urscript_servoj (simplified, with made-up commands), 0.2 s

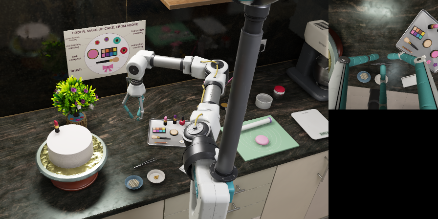R joints 70 113 -76 93 -83 85 -19, 251 -665 1152, 0 0 -100, -100 2 0, 26, tips 0 -19 199, 17 9 199, -17 9 199. Torso joints 533. Base. Camera 244 844 2395, -7 -78 -62, -100 5 5
servoj([1.2296, 1.9786, -1.3265, 1.6200, -1.4483, 1.4911, -0.3296])
rq_move(217)
set_thumb([0.000, -0.019, 0.199])
set_index([0.017, 0.009, 0.199])
set_middle([-0.017, 0.009, 0.199])
set_torso([0.533])
set_base([0.000, 0.000, 0.0000])

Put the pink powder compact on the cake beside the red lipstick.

servoj([1.2408, 2.0938, -1.4587, 1.6388, -1.4243, 1.3830, -0.4767])
set_base([0.000, 0.000, -0.0001])
